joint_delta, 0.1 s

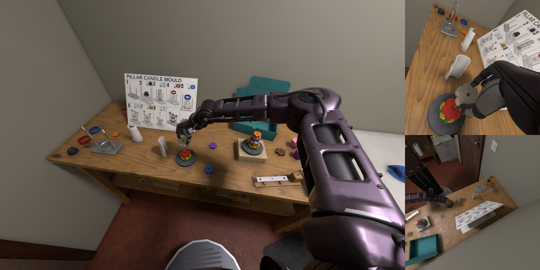R joints 98 26 -112 94 -92 33 -150, 525 39 135, -14 13 -98, 71 70 -1, 21, tips 13 16 105, 13 62 105, 5 37 52, -9 36 47, -19 35 43. Torso joints 691. Base. Camera 131 -9 573, 69 -6 -72, -9 -100 0

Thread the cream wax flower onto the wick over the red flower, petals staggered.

R498500501498503500494485t501514498i501487497m500500500r500500500l500500500 B500500500
